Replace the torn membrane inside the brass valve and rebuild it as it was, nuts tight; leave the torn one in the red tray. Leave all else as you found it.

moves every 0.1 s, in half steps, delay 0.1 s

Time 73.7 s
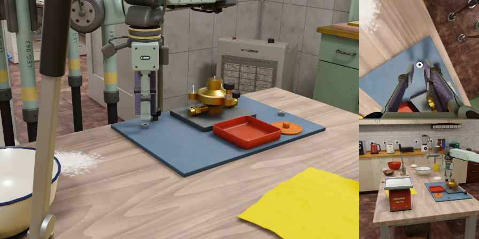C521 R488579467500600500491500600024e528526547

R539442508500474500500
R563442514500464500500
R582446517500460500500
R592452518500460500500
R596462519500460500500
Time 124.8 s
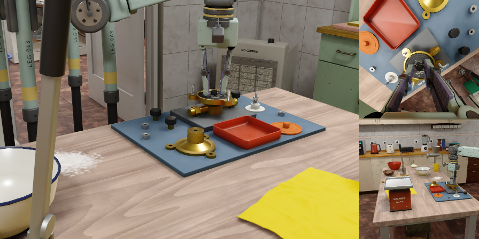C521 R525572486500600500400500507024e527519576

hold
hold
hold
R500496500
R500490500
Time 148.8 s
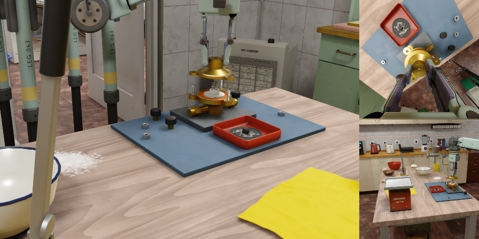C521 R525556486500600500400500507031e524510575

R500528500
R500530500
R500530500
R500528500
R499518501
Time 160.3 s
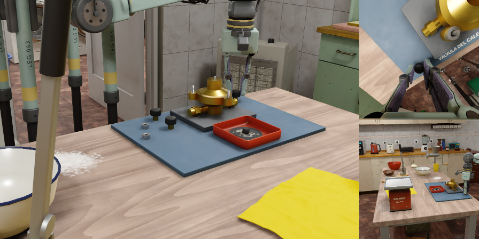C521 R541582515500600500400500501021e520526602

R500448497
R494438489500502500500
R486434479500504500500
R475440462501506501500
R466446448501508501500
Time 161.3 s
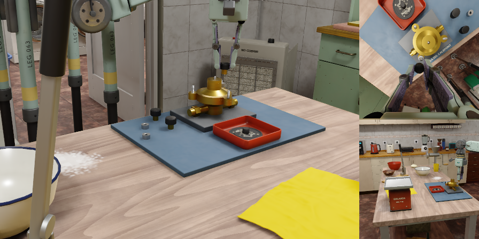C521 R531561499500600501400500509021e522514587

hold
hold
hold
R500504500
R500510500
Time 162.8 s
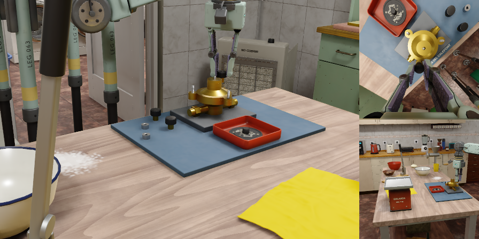C521 R530565497500600500402500522021e524517586

R500502500499608501500e501506501
R500502500499612501500
R499502501500614500500e499498504
R499502501500614500500e499496501
R499502501500610500500
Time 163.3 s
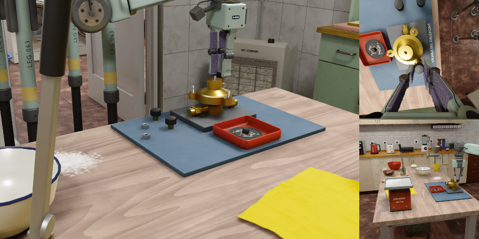C521 R530565497500600500465500594021e525520585

R501502501500612500500e499496501
R501502501500612500500e499498501
R500502503500612500500
R501502501500610500500e500502503
R501502501500608500500e499496501
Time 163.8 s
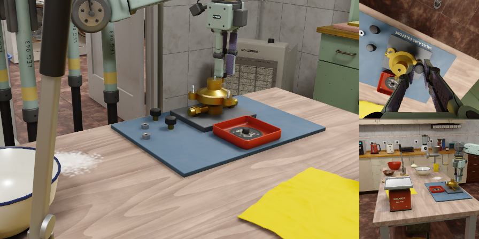C521 R530565497500600500559500581021e525521585

R501502501500592500500
R501502501500570500500
R501502501500540500500
hold
hold
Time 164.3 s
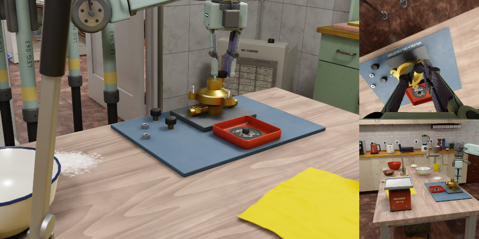C521 R530565497500600500597500525021e526522585

hold
R501502501500476500510
R501502501500450500507
R501502501500420500500
R500500500500402500500
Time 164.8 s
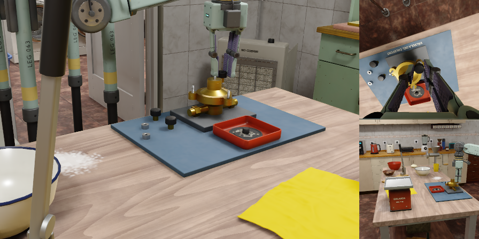C521 R530565497500600500595500532023e525521585

R499498499500392500500e486460506
R499498499500392500500
R500498500500392500500
R500498500500392500500
R500500500500390500500e497494503
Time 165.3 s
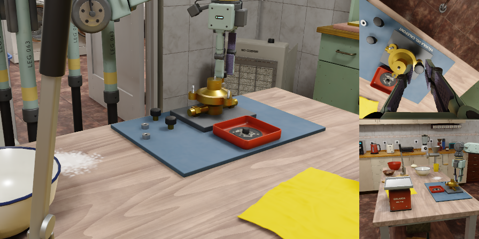C521 R529565497500600500527500596028e522512586

R500500500500392500500
R500502500500390500500e504510501
R500498500500390500500
R500500500500392500500e499496501
R501500501500392500500e500502503
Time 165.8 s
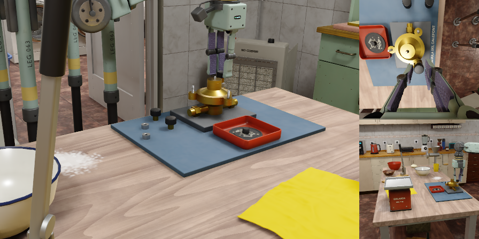C521 R529565497500600500436500577028e522511586

R500500500500390500500
R500500500500396500500e503506500
R500500500500410500500e503508500
R500502500500436500489
R500500500500486500500
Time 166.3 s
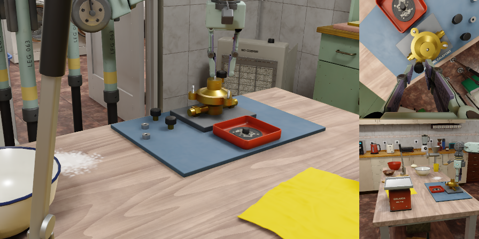C521 R529565497500600500400500496028e522511586

R500498500500540500500
R500500500500582500500
R500500500500606500500
R500500500500616500500
R500500500500618500500
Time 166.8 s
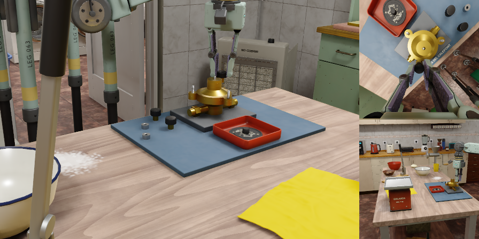C521 R530565497500600500405500532021e523515586

R500500500500618500500e510530495
R500500500500616500500e501504501
R499500501500618500500
R499500501500614500500e499498501
R499500501500616500500e499498501
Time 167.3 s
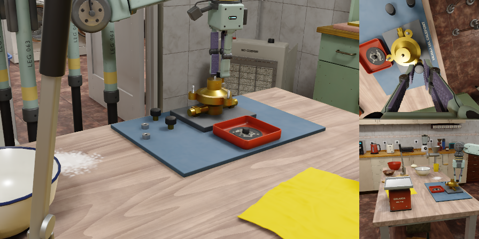C521 R530565497500600500481500598021e525521585

R499500501500616500500e499498501
R500500500500616500500e499494501
R500500500500616500500
R500500500500598500500
R500500500500570500510
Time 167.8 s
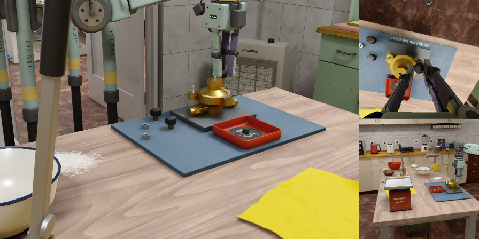C521 R530565497500600500574500567021e525520585

R500500500500516500507e499498501
R500500500500462500500
R501500501500420500500
R500500500500396500500
R500500500500386500500
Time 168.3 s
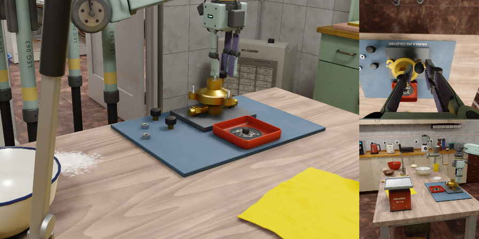C521 R530565497500600500574500567028e525520586

R499500499500384500500
R500500500499382501500
R500498500499384501500e490476505
R500500500500382500500e495486503
R500500500500382500500e496490502
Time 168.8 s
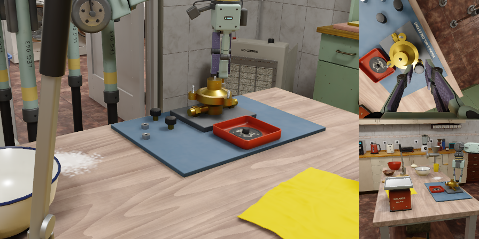C521 R530565497500600500492500600028e522512587

R500500500500382500500e500502500
R500500500500382500500
R500500500500382500500e501504501
R500500500500386500500
R500500500500404500500e504510501
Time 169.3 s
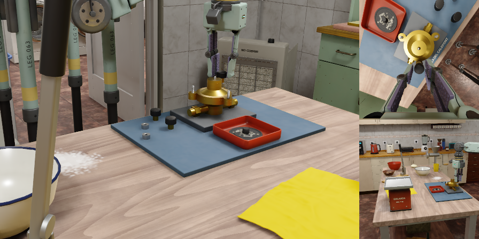C521 R530565497500600500406500533028e521510586

R500500500500430500489e507518501
R500500500500484500500
R500500500500536500500
R500500500500580500500
R500500500500604500500
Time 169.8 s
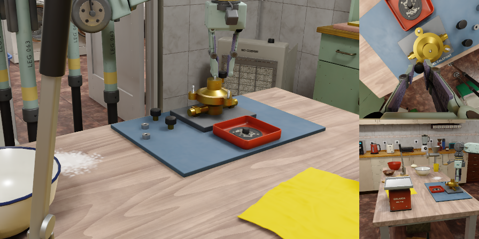C521 R530565497500600500400500497022e523514586

R500500500500616500500
R500500500500620500500
R500500500500618500500e501504499
R499500501500614500500
R499500501500618500500e496488502
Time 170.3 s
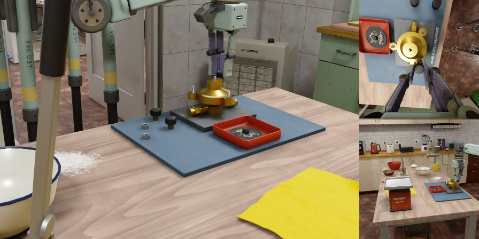C521 R530565497500600500442500581021e525521585

R500500500500618500500e499496501
R500500500500616500500e501502499
R500500500500618500500e500498500
R500500500500618500500
R500500500500612500500
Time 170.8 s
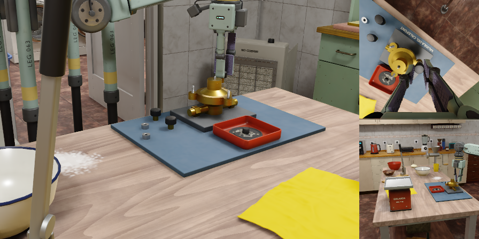C521 R530565497500600500542500591021e525520586

R500500500500598500500
R500500500500574500500
R500500500500542500500
hold
hold
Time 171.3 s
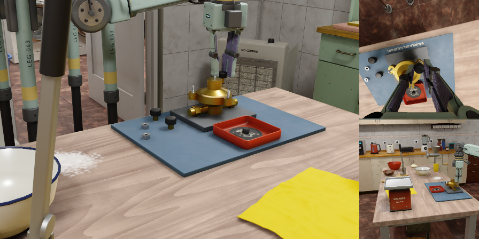C521 R529565497500600500592500539021e526525584

hold
R500500500500474500510
R500500500500446500507e493478507
R500500500500416500500
R500500500500396500500
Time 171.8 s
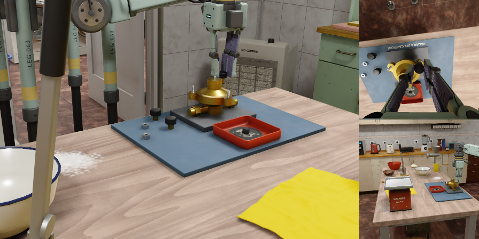C521 R529565497500600500584500554025e526523585

R500500500500384500500
R501500501500382500500
R500498500500382500500
R500498500500384500500
R500500500500384500500
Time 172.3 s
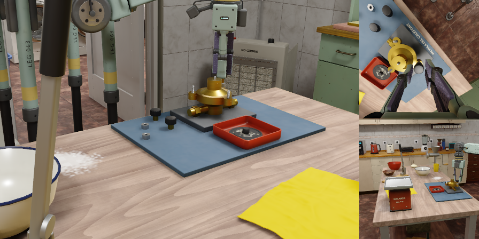C521 R530565497500600500502500600028e523515586

R500500500500384500500e495488503
R500500500500380500500e499498501
R500500500500380500500e503510503
R500500500500382500500
R500500500500386500500e501504501
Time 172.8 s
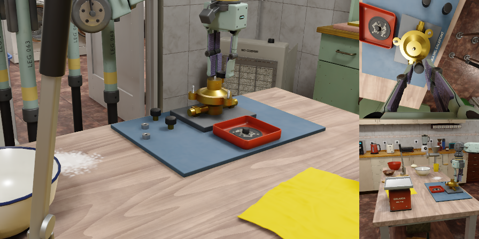C521 R530565497500600500415500552028e522511586

R500500500500404500500e503506500
R500502500500432500489
R500500500500484500500
R500498500500536500500
R500500500500580500500
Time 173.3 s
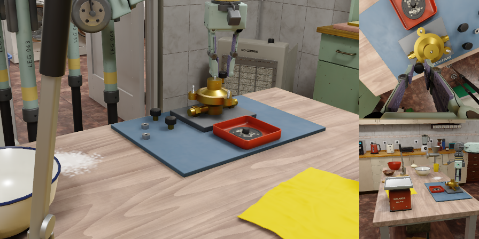C521 R530565497500600500401500487022e521511586

R499500499500604500500
R500500500500618500500
R500500500500620500500
R500500500500618500500e508526497
R500500500499616501500e501506501
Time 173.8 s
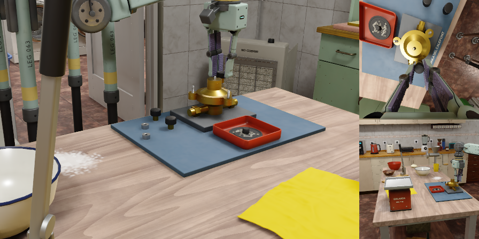C521 R530565497500600500420500560021e525519586

R499500501499618501500
R499500501500616500500e499498501
R499500501500616500500e499494499
R499500501500616500500
R499500501500616500500e499496501
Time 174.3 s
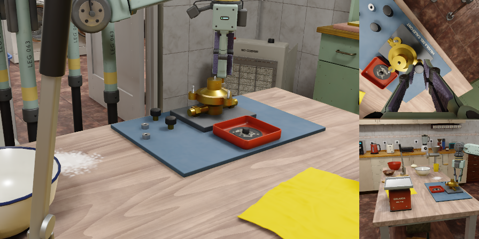C521 R530565497500600500522500598021e525520586

R499500501500614500500
R499500501500598500500e501506501
R500500500500568500510
R500500500500518500507
R500500500500464500500
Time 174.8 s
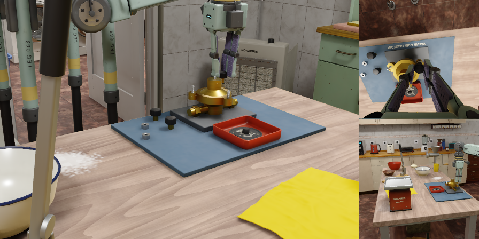C521 R530565497500600500589500545021e526522585

R500500500500420500500
R500500500500394500500
R500500500500386500500
R500500500500384500500
R500498500500384500500e483456504
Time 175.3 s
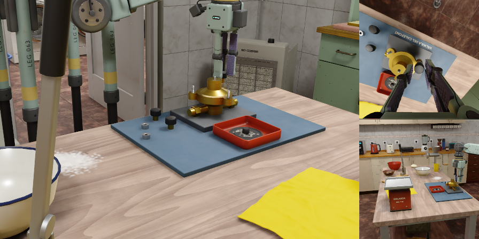C521 R530565497500600500542500591028e524516586

R501498501500382500500e489474503
R500500500500382500500e495488503
R500502500499382501500e497496503
R500500500500382500500e500502503
R500500500500384500500e501502501
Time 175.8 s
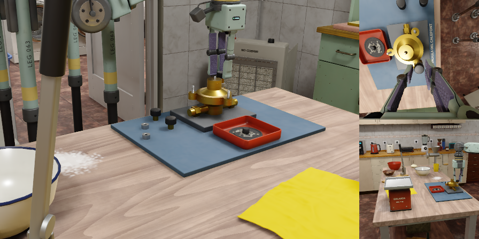C521 R530565497500600500452500587028e521510586

R500500500500384500500e503506500
R500500500500388500500
R500500500500404500500e500502500
R500498500500430500489e506514500
R500500500500484500500
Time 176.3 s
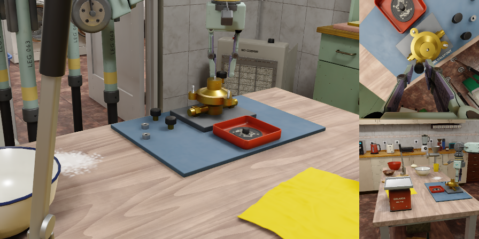C521 R530565497500600500400500505028e521510586

R500500500500536500500
R500500500500580500500
R500500500500604500500
R500500500500616500500
R500500500500618500500
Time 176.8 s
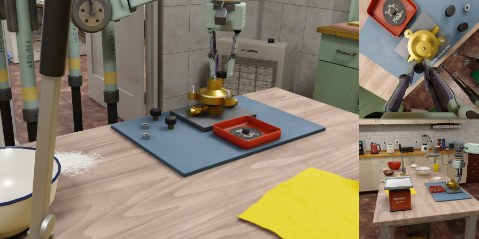C521 R530565497500600500405500532021e524517586

R499500501500616500500e501506501
R499500501500618500500
R499500501500616500500e499496501
R500500500500618500500e497494503
R500500500500616500500
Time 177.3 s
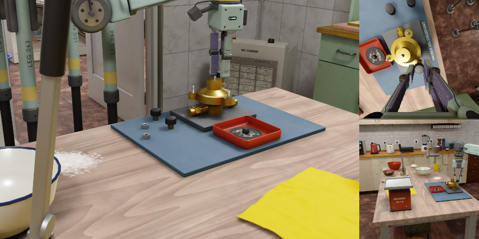C521 R530565497500600500470500595021e525521585

R500500500500618500500e499498501
R500500500500618500500e500498500
R500500500500614500500
R500500500500598500500
R500500500500574500500
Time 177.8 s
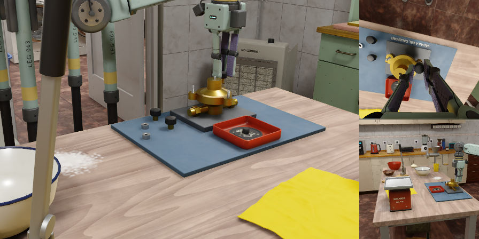C521 R529565497500600500567500574021e525522585

R500500500500540500500
R500500500500516500500
hold
hold
R500500500500474500510
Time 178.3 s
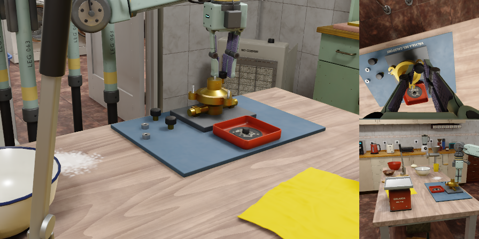C521 R529565497500600500593500538021e526525585

R500500500500444500507
R500500500500416500500
R500500500500396500500e489466509
R501500501500386500500
R500500500500384500500
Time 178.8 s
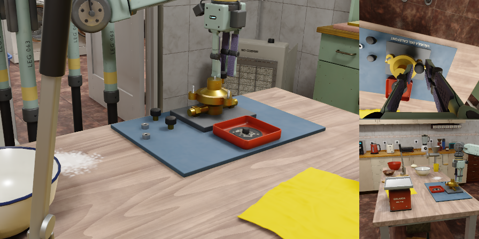C521 R529565497500600500560500580028e525520585

R500500500500384500500
R500500500500382500500
R500500500500384500500e490478505
R500500500499382499500e495490503
R500500500500382500500e496492504
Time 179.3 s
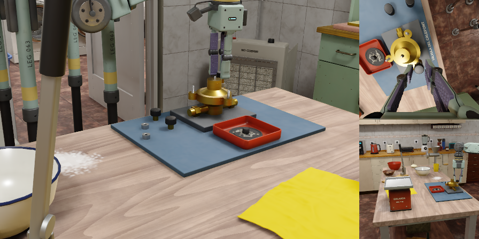C521 R529565497500600500462500592028e522511586

R500498500499382501500e500500503
R500500500500382500500e500500503
R500500500500386500500e504510501
R500500500500404500500
R500500500500430500489
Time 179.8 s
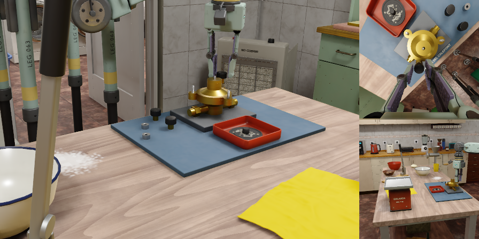C521 R529565497500600500401500514028e522511586

R500500500500484500500
R500500500500538500500
R500500500500580500500
R500500500500604500500
R500500500500616500500
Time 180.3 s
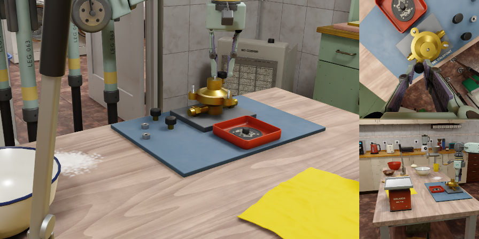C521 R530565497500600500401500513021e522513586

R500500500500618500500
R500500500500620500500
R500500500500618500500e501506501
R499500501500616500500
R499500501500616500500e499496501
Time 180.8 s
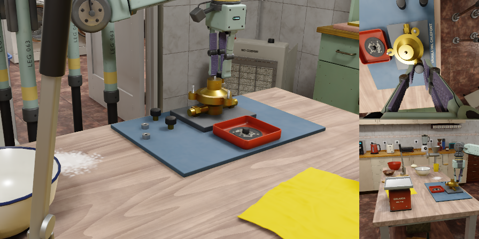C521 R530565497500600500461500592021e525520585

R499500501500616500500e499496501
R499500501500618500500
R500500500500616500500e499498501
R500500500500614500500e499496501
R500500500500596500500
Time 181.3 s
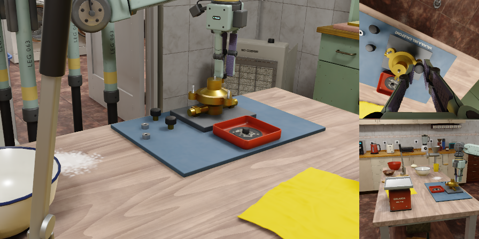C521 R530565497500600500559500580021e525520585

R500500500500570500510
R500500500500516500507
R500500500500462500500
R500500500500418500500
R500500500500396500500
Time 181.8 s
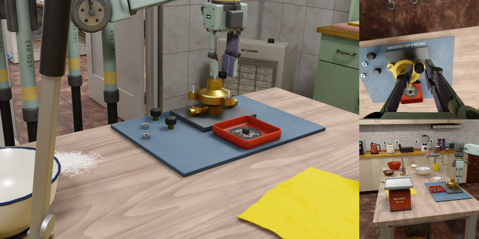C521 R530565497500600500584500554028e525521585

R500500500500386500500
R500500500500384500500e485458505
R500500500500382500500
R500500500500384500500e490476502
R500500500499382501500e497496503
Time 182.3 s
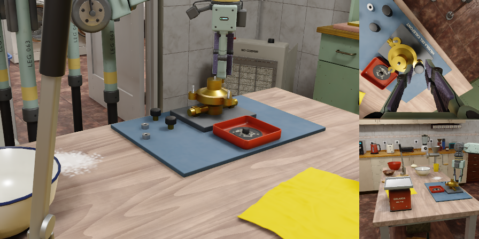C521 R529566497500600500502500600028e522512586

R500500500499384501500e502506504
R501500501500382500500e500502503
R500500500500382500500e497494500
R500500500500384500500e500502500
R500500500500386500500
